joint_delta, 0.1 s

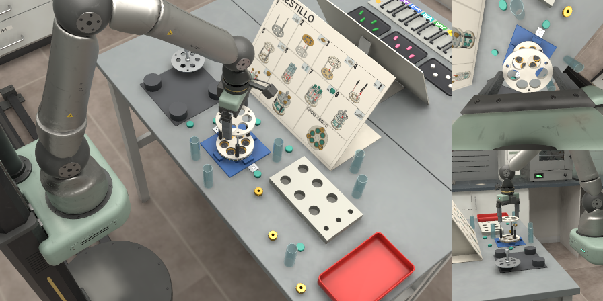R joints 10 14 -4 118 1 48 44, 450 -101 980, 0 0 -100, -86 -52 0, 101. Torso joints 505. Base. Camera -67 -767 2004, 35 47 -81, 81 -59 0

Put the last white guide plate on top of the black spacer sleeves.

R501502499502500495498494 B500500500
